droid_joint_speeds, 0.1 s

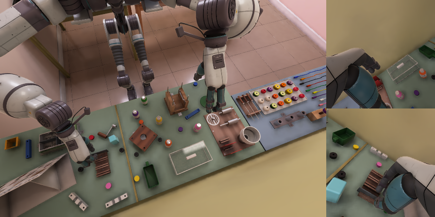R joints 116 62 -90 112 53 -60 56, 771 -277 59, 0 0 -100, 100 6 0, 13, tips 21 41 153, 30 74 155, 6 75 155. L joints 110 55 -51 118 63 -97 52, 724 238 300, 0 0 -100, -100 0 0, 119, tips 22 14 152, 30 -130 154, 6 -130 154. Torso joints 293. Base. Camera 957 14 767, -41 12 -91, 27 96 0

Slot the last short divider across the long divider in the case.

[-0.06, 0.00, -0.06, 0.00, -0.10, 0.07, 0.07, 0.92, -0.001, 0.028, -0.003, 0.000, -0.021, 0.000, 0.000, -0.031, -0.002, 0.00, 0.00, 0.00, 0.00, 0.00, 0.00, 0.00, 0.00, 0.000, 0.000, 0.000, 0.000, 0.000, 0.000, 0.000, 0.000, 0.000, 0.000, 0.000, 0.000, 0.00]
